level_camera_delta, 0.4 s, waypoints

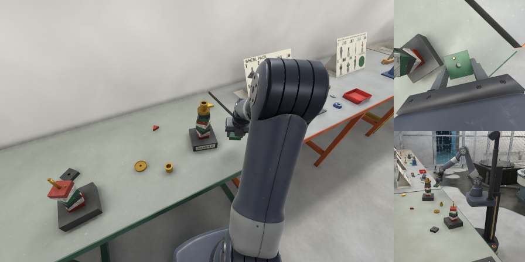R 181 585 564, 3 94 33, 100 -1 -8, 54. Base. Camera 705, 0 70 71, 100 0 0

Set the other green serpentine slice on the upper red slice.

R445434486501552500490 B500500500
